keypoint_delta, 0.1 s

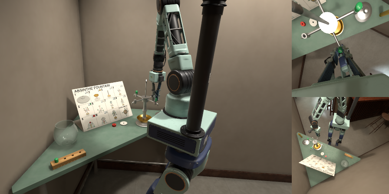R 88 417 1111, 0 100 1, 82 0 58, 16. Base. Camera 658, 2 35 94, 100 -5 0

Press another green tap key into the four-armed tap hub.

R500513500513500509487500491 B500500500
